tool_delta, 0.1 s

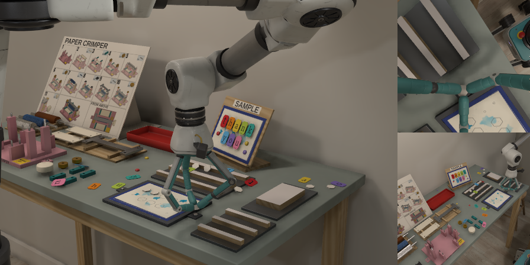R -7 501 1034, 5 100 -1, -96 5 26, 10, tips 0 -11 166, 10 5 167, -11 7 167. Base. Camera 510, 0 29 96, 100 0 0

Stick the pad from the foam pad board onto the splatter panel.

R479524498500497434490t500506497i490495495m509494495
